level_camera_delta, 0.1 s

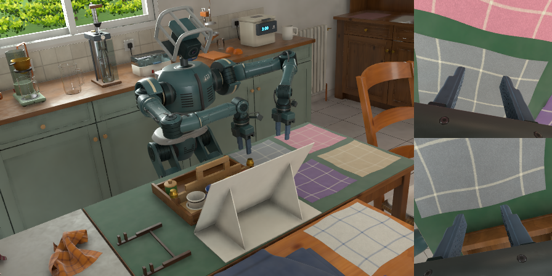R 93 823 1696, 5 100 3, 51 0 -86, 50. L 278 826 1817, -5 100 -3, 52 0 -85, 51. Base. Camera 901, -4 41 91, 100 9 0

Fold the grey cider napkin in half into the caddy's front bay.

R505502504500500500500 L500500500500500500500 B500500500
